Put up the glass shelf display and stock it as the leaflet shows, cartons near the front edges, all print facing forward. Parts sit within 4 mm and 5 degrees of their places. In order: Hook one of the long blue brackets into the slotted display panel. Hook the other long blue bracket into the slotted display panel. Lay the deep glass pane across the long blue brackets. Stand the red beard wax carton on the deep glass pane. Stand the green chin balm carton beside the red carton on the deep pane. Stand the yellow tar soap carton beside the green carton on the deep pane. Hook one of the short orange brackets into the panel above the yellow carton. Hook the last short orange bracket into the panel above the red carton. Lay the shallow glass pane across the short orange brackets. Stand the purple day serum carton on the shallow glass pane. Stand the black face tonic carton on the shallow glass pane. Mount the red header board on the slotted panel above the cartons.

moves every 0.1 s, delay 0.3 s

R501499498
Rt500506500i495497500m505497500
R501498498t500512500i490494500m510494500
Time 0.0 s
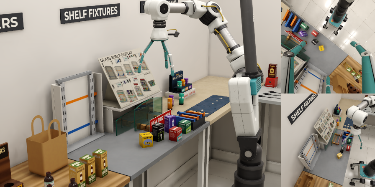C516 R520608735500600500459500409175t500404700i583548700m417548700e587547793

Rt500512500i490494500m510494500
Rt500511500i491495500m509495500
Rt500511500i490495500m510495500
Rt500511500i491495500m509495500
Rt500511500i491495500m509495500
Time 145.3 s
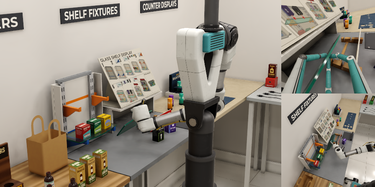C516 R494696812491545589570567474002t500490698i504505697m495505697e587645730

R505497499489491511500
R505497499488491510500
R504496500488490509500
R504496500487490508500
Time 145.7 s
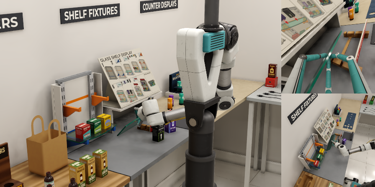C516 R495697812476553581563572472002t500490698i503505698m495505698e599641733

R504496500487490508500
R504496501487490507500
R504496501487490506500
R503496501487489505500
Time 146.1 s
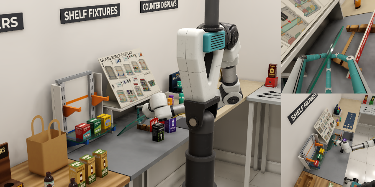C516 R495697811462561569560574468002t500490698i503505698m495505698e608635738

R503497501486489504500
R503496501486489503500
R503496501488490502500
R502496501491492501500
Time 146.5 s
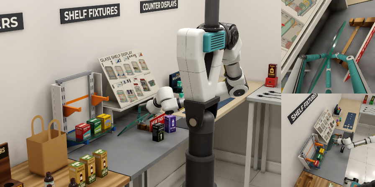C516 R495697811450568554559572464002t500490698i504504698m495505698e615626745

R502496500494495500500
hold
hold
hold
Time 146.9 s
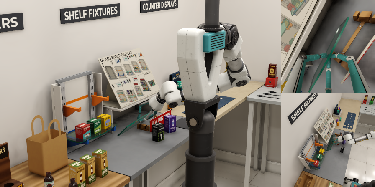C516 R495697811445572541562569462002t500490698i503505698m495505698e618617752

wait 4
R500497499
hold
hold
hold
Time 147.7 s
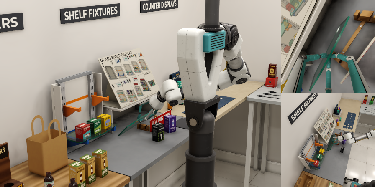C516 R496697811445573540562568461002t500490698i504505698m495505698e618616753

Rt500519492i478485488m522485488
R501497498t500529486i466478478m534478478
R503495497t500530486m535478478
R505492495i465477477
R507489494m535477478
R508486493
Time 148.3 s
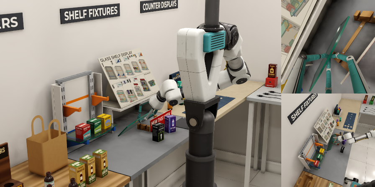C516 R496696811445573540562568461001t500492697i503505697m496505697e618616753

R510482493500500499500
R511477491499500498500
R509472490496500494500
R505469489492500490500
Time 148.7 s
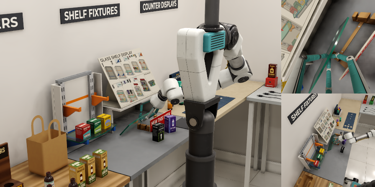C516 R498694810445573540562568461001t500492697i503505697m496505698e621612754

R500465489489500485500e486473523
R497464486487500482500e477480522
R493466480486499481500
R489469474486499481500
